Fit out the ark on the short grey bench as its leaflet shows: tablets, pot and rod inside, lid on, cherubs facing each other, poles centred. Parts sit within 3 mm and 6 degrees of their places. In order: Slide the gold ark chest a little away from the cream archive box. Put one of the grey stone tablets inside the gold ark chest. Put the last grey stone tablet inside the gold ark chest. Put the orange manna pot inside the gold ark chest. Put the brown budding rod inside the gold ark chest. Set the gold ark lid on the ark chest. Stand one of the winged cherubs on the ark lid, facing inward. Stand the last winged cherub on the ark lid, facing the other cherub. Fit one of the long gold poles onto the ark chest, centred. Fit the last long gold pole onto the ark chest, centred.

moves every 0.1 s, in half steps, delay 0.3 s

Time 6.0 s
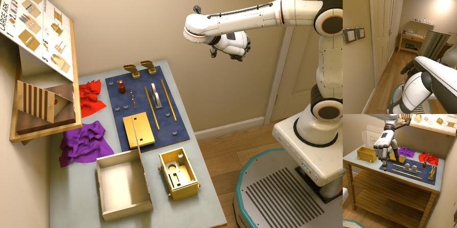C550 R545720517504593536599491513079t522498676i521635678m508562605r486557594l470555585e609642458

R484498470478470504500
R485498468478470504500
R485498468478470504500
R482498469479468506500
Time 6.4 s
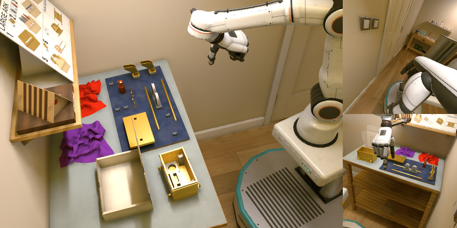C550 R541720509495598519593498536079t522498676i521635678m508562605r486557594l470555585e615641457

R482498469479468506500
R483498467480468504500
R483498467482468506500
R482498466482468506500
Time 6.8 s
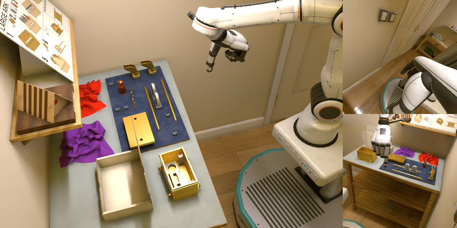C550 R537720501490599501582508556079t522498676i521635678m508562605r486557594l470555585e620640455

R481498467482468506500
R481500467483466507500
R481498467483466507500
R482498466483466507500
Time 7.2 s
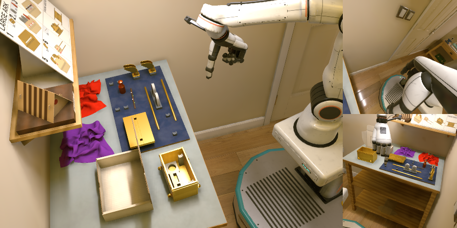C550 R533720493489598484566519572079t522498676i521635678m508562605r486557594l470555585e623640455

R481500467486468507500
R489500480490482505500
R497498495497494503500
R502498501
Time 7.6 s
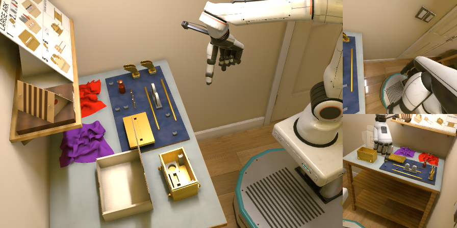C550 R529720485491595469545531584079t522498676i521635678m508562605r486557594l470555585e625640454

hold
R500500497499498502500
R492500485495486503500
R482500471490472505500
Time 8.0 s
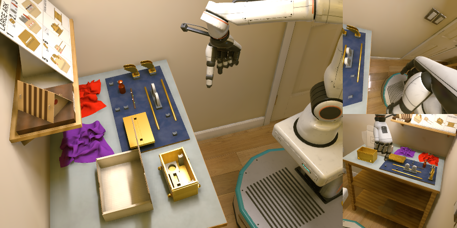C550 R528720483491594467540534585079t522498676i521635678m508562605r486557594l470555585e626640454

R479500463488466505500
R479500463486466507500
R477500462487464509500
R477500462488464511500
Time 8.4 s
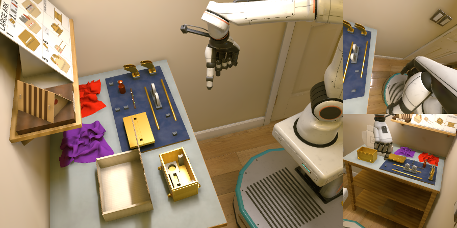C550 R525720478494592461526539588079t522498676i521635678m508562605r486557594l470555585e626640454

R477500462491466511500
R479498460491466511500
R477498459491466511500
R476500461490466512500
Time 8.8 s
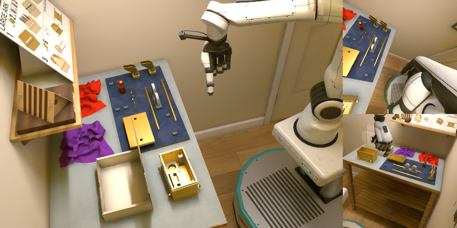C550 R520721470501588452500548588079t522498676i521635678m508562605r486557594l470555585e627640454

R477500459491464513500
R477500459493464515500
R479498458493466515500
R477498456493466515500
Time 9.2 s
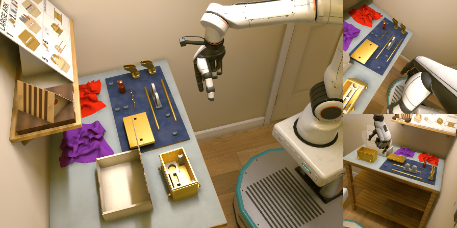C550 R516720461508584447474553581079t522498676i521635678m508562605r486557594l470555585e626640454

R476498458494466516500
R476498458494468516500
R477498456496468517500
R477500453496466517500
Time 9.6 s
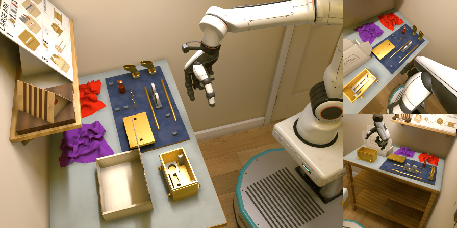C550 R511720451515583446448553567079t522498676i521635678m508562605r486557594l470555585e625640454

R477500453497466519500
R477498453497468519500
R478498452497468519500
R477500451497468521500
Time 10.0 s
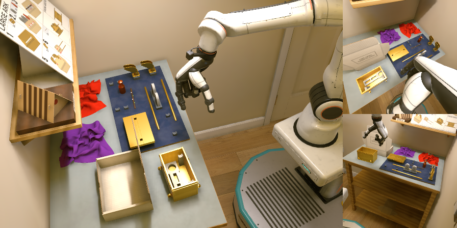C550 R506720442519583448427547549079t522498676i521635678m508562605r486557594l470555585e623640454

R477504451497470521500
R477510451499470520500
R477520451500468518500
R477528451501468520500
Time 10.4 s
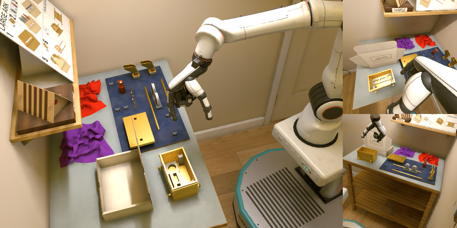C550 R500721432520586453411536528079t522498676i521635678m508562605r486557594l470555585e622640454

R478540455501470520500
R481554457501470520500
R483568459503470521500
R485574463507470522500
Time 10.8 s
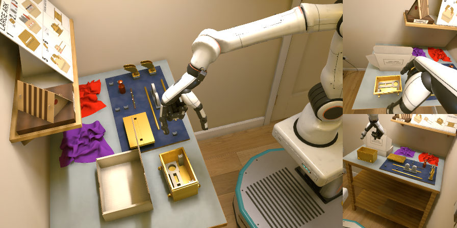C550 R495726422519589459403523505079t522498676i521635678m508562605r486557594l470555585e616641453

R488580465510472522500
R491576471510476519500
R493562475508480518500
R494546482507486514500
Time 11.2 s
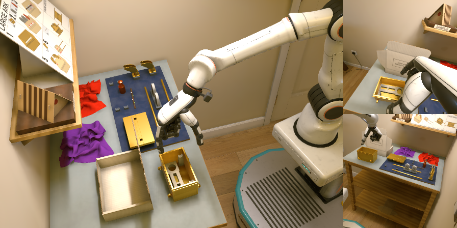C550 R491741414515594468402509483079t522498676i521635678m508562605r486557594l470555585e608642452

R498524490503494508500
R501508498500498503500
hold
R502498501
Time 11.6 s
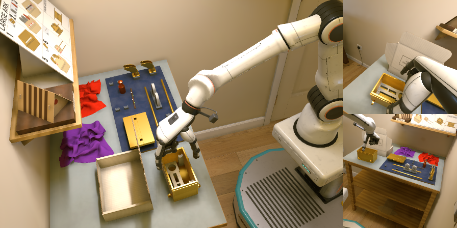C550 R489753409509597476405501469079t522498676i521635678m508562605r486557594l470555585e604643451

hold
hold
R503496500
hold
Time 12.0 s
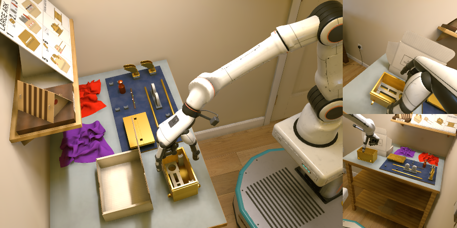C550 R489754409508597475405500469079t522498676i521635678m508562605r486557594l470555585e604643451

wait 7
R500514500
R499528502
R499536502
R500534500
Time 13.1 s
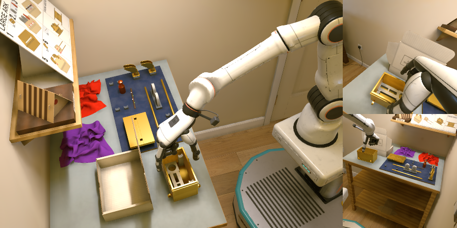C550 R489754409508597475405500469079t522498676i521635678m508562605r486557594l470555585e603643451

R502532501500500500500
R502532501
R502526501
R503518500
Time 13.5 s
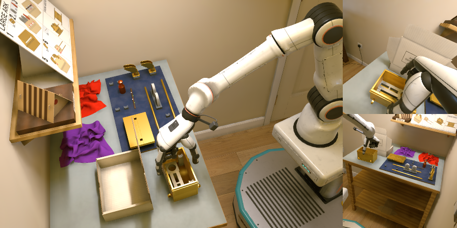C550 R488761409508597475405500469079t522498676i521635678m508562605r486557594l470555585e599645450

R503508500
hold
R502498501
hold
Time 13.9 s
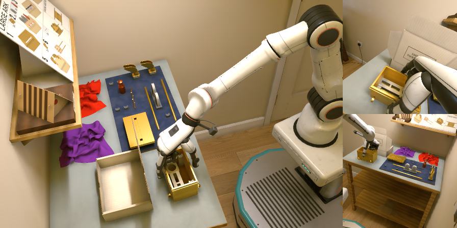C550 R488767409509597475405501469079t522498676i521635678m508562605r486557594l470555585e597646450

Rt500504500i500498500
Rt500506500i500495500
Rt500506500
Rt500506500i500496500
Rt499506500i500495500
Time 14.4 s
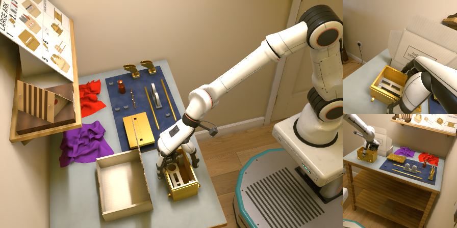C550 R488767409508597475405500469075t522501676i521633678m508562605r486557594l470555585e597646450

Rt499506500i500495500
Rt500505500i500495500
Rt500500501i500495500
Rt500499500i500495500
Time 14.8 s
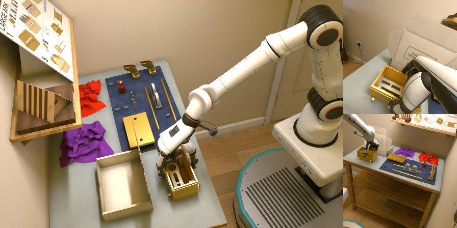C550 R488767409508597475405500469065t521508676i521627678m508562605r486557594l470555585e597646450

Rt500503500i500498500
Rt500511500i500492500m500500497r500501497l500500498
Rt501518500i501485500m501500495r500500496l501500496
Rt501519500i501482500r500500496l501501496
Rt501519499i501481499m500500495r500500496l501501496
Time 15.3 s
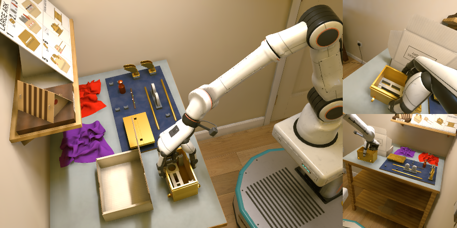C550 R488767409508597475405500469062t521509677i521623678m508562604r486557593l470556584e597646450

Rt501519499m500500496r500500496l501501496
Rm500500496r500501496
Rm500500496r500501496l500501497
R504498501i502482500m500500496r499501496l500501497
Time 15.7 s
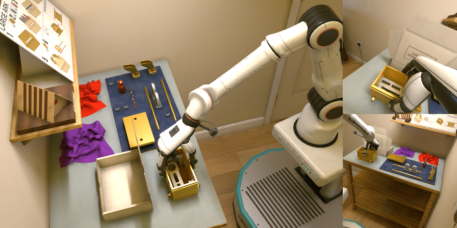C550 R488767409508597475405500469060t521510677i521622678m509562598r486557587l470557579e597646450

R514498502500504500500m500500496r499501496l500501497
R526498501500508500500m500500496r499501497l500501497
R533498502500510500500
R533498502500510500500m500502498r500502498l500501498
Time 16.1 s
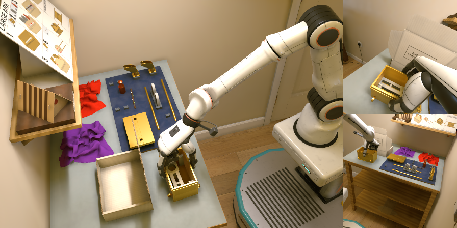C550 R489767409508597475405500470060t521511677i522623678m509562593r486558583l470558575e598645450

R531498503500508500500
R527498502500506500500
R517498502500504500500
R507500501
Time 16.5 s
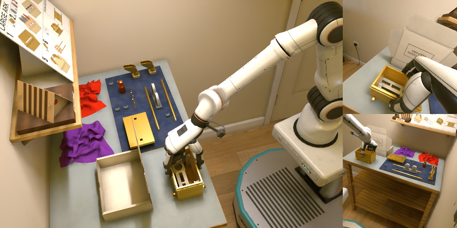C550 R496767409506597475403500477060t521511677i522623678m509563590r486560580l469559573e604643450

hold
hold
hold
Rt500514500i500486500m500500499r500501499
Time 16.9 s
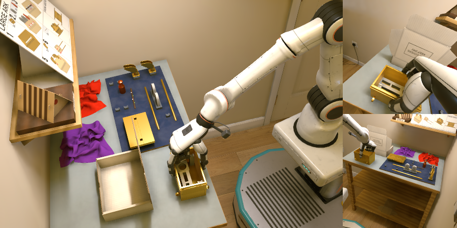C550 R498767409505597475402500479061t521511677i522623678m509564590r486560580l469559572e606643450

Rt500505500i500495500m500500499r500501500
Rt500499500i500501500m500500501r500499500
Rt500499500i500501500m500500501r500499500
Rt500498500i500502500
Rt500498500i500502500
Rt500493500i500506500m500499502r500500502l500499502
Rt500489500i500510500m500499507r500499505
Ri500508500m500499508l501497507
Rm500500509r500498509l501498504
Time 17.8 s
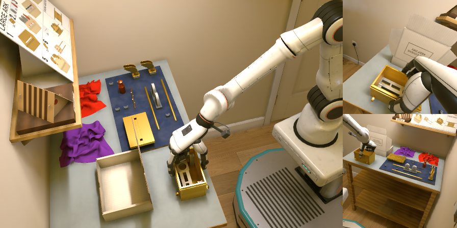C550 R498767410505597475402500479067t521507677i522627678m509564590r486560580l469559573e606643450

Rt500499500m500500508l502497505
Rm500499506r499499506l501498504
Rm500499504
Rr500500503l500500503
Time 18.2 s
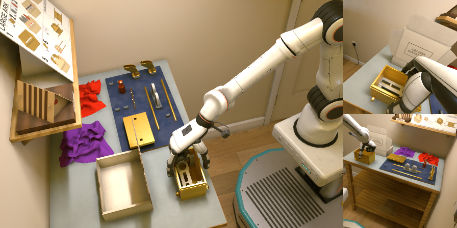C550 R498767409506597475402500479080t521497677i522635678m509563601r486557589l470556579e606643450

Rr500500502
Rl500501502
Rl500501502
R502494501t500502500i500498500
R502472501t500508500i500493500
R500450503t500511500i500489500
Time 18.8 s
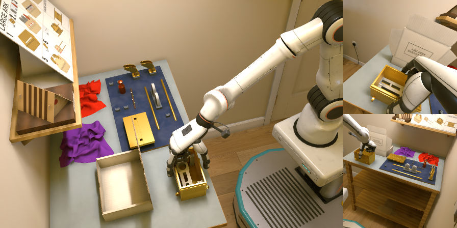C550 R498767409505597475402500479079t521498677i522635678m509562605r486557594l470555584e606643450

R498442511503500500500t500511500i500489500
R495450524504500501500t500511500i500489500
R488470545507498504500t500510500i500489500
R482488561510498506500t500510500i500489500
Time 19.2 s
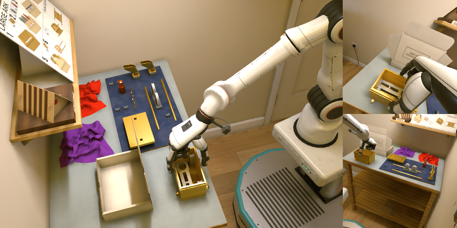C550 R498758410505597475402500479063t522508677i522624678m509562605r486557594l469556585e612642451

R479500570513498506500t500510500i500489500
R481500568512498505500t500509500i500488500
R479500570510498506500t500509500i500488500
R479498570512498508500t500509500i500487500
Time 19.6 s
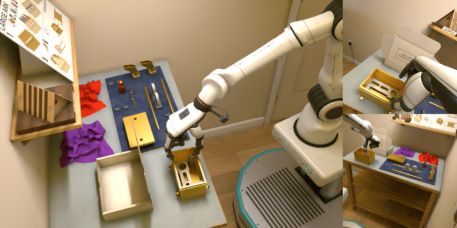C550 R494755423501598482403497478044t522520677i522611678m509562605r486557594l469556585e613641453

R481498568513500509500t500510500i500487500
R481500568512500508500t500511500i500487500
R481500568513498506500t500511500i500493500
R479500570513498506500t500511500i500496500
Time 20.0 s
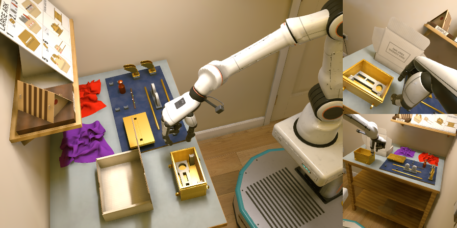C550 R489754438496599490403494476025t522532677i522595679m509561605r486557594l469556585e612641454

R481498568512498508500t500508498i501490497m500500499r500500499l501500499
R481498568512500508500t500501500i500499500m499500500r500500501l501500500
R481500568513500506500t500501499i500499499r500500501
R481500568513498506500t500511497i501492497m500500498r500500498l500500498
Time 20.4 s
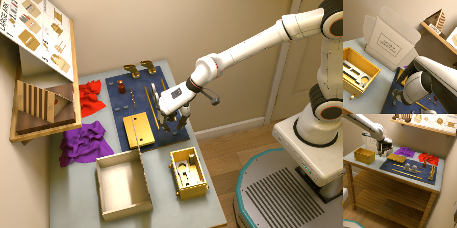C550 R484755453492600498404492474007t522545677i522585678m509562605r486557593l470556585e609642456

R481498568513498509500t500502500i500502500m500500501r500500499l500500501
R481498568512500508500m500500501r500500501l500500501
R481500568512500508500r500500501l500500501
R479500567512498508500
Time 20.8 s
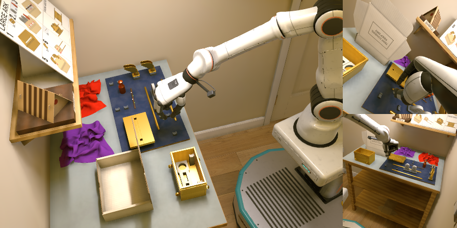C550 R479755468487599507405489472000t522552674i523579676m509562604r486557592l470556583e605643459

R481500568512498508500i499502501
R481498568512498508500
R482498567512498508500
R481498568513500509500
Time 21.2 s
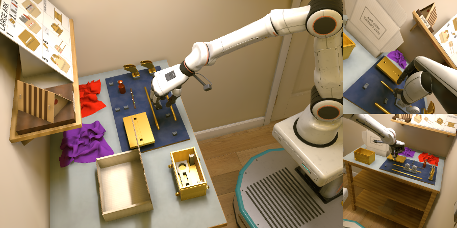C550 R474755484481597515406487470005t522547676i523586678m509562606r486557594l469556585e601644462

R481500565512500508500
R482500561512498508500
R488504548509500505500
R494506529507500504500
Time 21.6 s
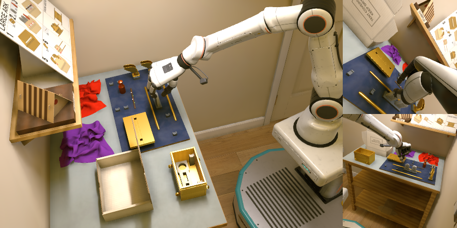C550 R469755499476595522407484467006t522547676i522587679m509562606r486557594l469556585e597646466

R498504511
hold
hold
hold
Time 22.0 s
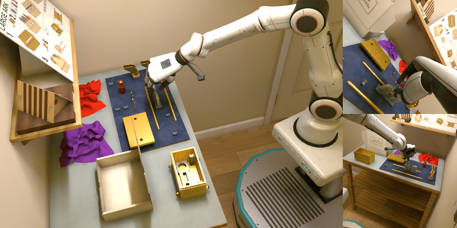C550 R467756506474593527407484466006t522547676i522587679m509562606r486557594l469556585e594648469

R501498498
hold
hold
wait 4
R500510497499500502500
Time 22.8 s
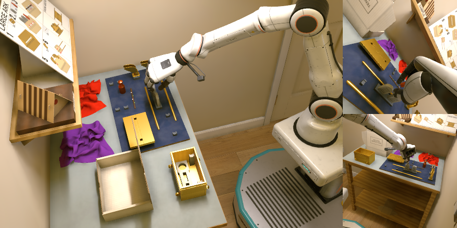C550 R467756506473593527407483466006t522547676i522587679m509562606r486557594l469556585e594648469

R500522497
R500530497
R501526498
R503522497
R501512498
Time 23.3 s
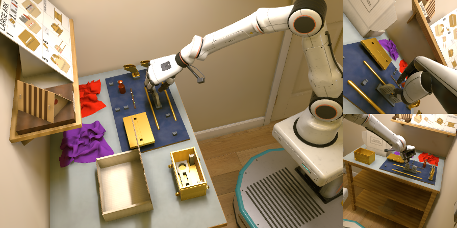C550 R466760506473593527408483466006t522547676i522587679m509562606r486557594l469556585e592649469

R501506498
hold
hold
hold
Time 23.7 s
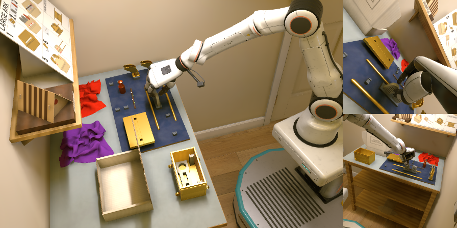C550 R466764506473593527408483466006t522547676i522587679m509562606r486557594l469556585e591650470

Rt500504501i501494500
hold
Rt500505500i501493500
Rt500506500i501493500
Rt500503499i500497499
Rt500506498i500494497m500500498r500500498l501500498
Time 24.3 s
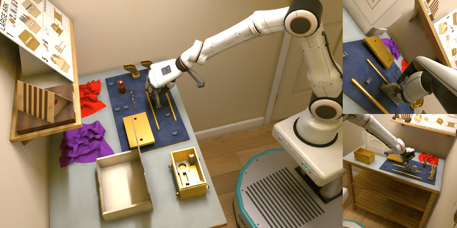C550 R466764506473593527408483466001t522550677i523582679m509562606r486557594l469556585e591650470

Rt501509497i501492496m500499495r500500496l501501496
Rr500500496
Rm500500495r500500496l501501496
Ri501492498m500500495r500500496l501501497
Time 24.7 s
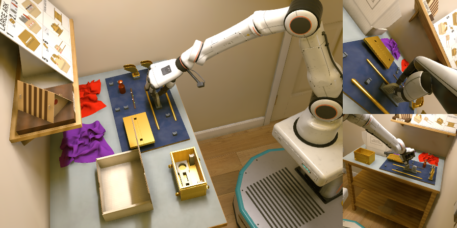C550 R466764506473593527408483466000t521551677i523580678m509562605r486557592l470556583e591650470

Rr500501496l501501497
Rm500500496r500501496l500501497
Rm500500496r500501496l500501497
R503492500
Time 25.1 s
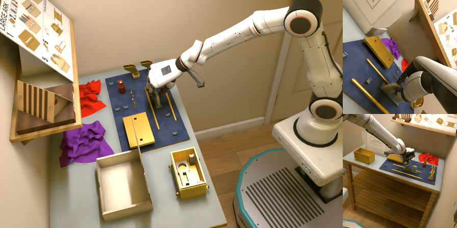C550 R466764506473593527408483466000t521551677i523580678m509562598r486557587l470557579e591650470

R503484500m500500496r499501496l500501497
R501476498m500500496l500501497
R503470497
R505456491m500501497r500502499
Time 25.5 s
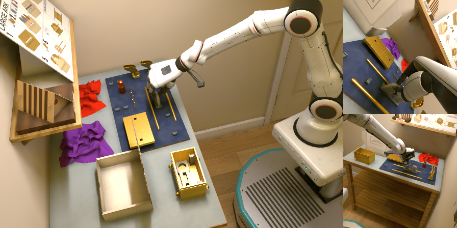C550 R466763506473593527408483466000t521551677i523580678m509562594r486558583l470558575e591649470

R506436484500502497500
R508420475
R512418465500504494500m500501499r499502499
R515424452501504493500
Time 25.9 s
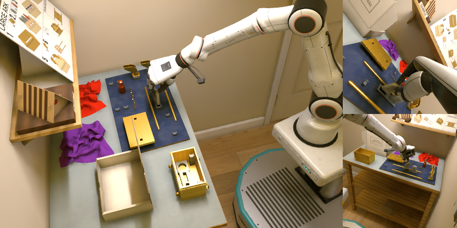C550 R467756505473593527407483466000t521551677i523580678m509563590r486559580l469559573e596647467

R521446430502506491500
R528466410501508490500
R531484400501508490500
R532494398499506492500
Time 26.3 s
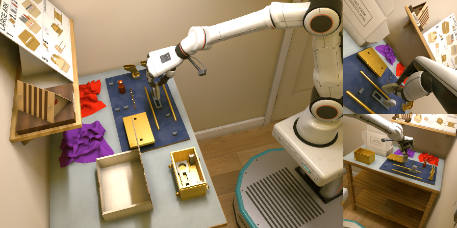C550 R469740496477593528406487469000t521551677i523580678m509564589r485561580l469559572e606643461

R531498397498506493500
R531500400
R534500397498504499500
R534498400496502502500
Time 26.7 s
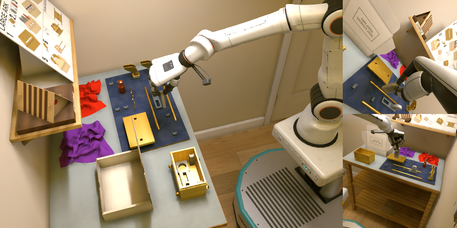C550 R476737475485594529404493474000t521551677i523580678m509564589r485561579l469559572e614641455

R534498400495500506500
R535500401494500510500
R534500405492500512500
R532500411494498513500
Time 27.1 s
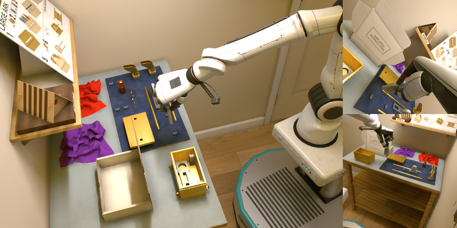C550 R483737453485595529403491476000t521551677i523580678m509564589r485561579l469559572e622640453

R531502416494498513500
R531502416493498515500
R531502413493498515500
R535502408494498516500
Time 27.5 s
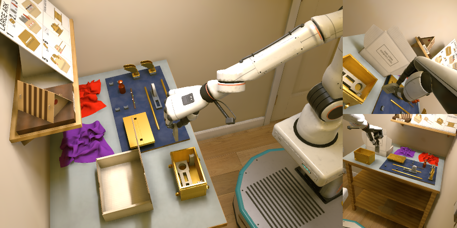C550 R490736433475593526405481476000t521551677i523580678m509564589r485561579l469559572e629640454

R536502404494498516500
R534500403494498513500
R527506420493500508500
R519520445
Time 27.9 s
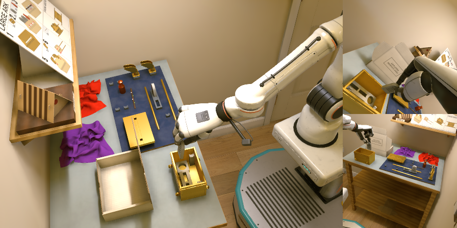C550 R496737414463590522408469476000t521551677i523580678m509564589r485561579l469559572e630640455

R509520468497500500500
R502510489
R500500500500498500500
hold
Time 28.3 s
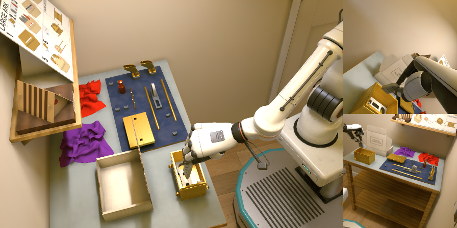C550 R501739398458589520410463477000t521551677i523580678m509564589r485561579l469559572e626640453

hold
R502500501
hold
hold
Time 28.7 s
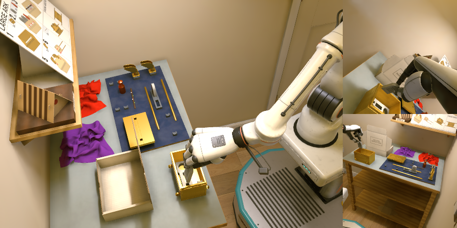C550 R501740397458589519410462477000t521551677i523580678m509564589r485561579l469559572e626640453

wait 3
R499522504500504497500
R498546506501508493500
R496562505501506493500
R499562502501504496500
